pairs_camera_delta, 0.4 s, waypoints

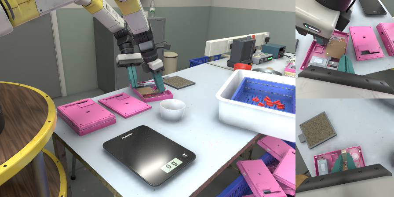R 57 -49 1025, 29 80 52, 40 39 -83, 16. L -61 -60 1037, 20 97 -14, -92 14 -37, 2. Camera 410, 3 -91 -41

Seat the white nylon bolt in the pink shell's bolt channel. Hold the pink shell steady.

R: position x=-1 y=+3 z=+1 rotation rx=-0.1 ry=+0.3 rz=+0.3 grip=+15 | L: position x=+0 y=+0 z=-1 rotation rx=+0.3 ry=+0.2 rz=+0.0 grip=-2
